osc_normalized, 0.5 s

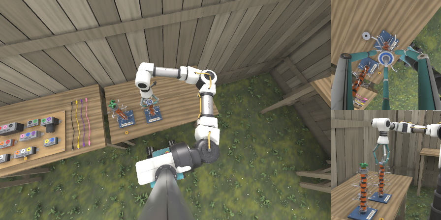R 466 -8 296, 0 0 -100, -100 -6 0, 63, tips 0 -38 199, 33 19 199, -33 19 199. Base. Camera 50 -21 1163, 35 -9 -93, -27 -96 0

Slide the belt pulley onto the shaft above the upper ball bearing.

[0.447, 0.046, 0.197, 0.000, 0.000, 0.000, 0.17, 0.000, -0.024, 0.000, 0.028, 0.013, 0.000, -0.023, 0.011, 0.000, 0.000, 0.000, 0.000]
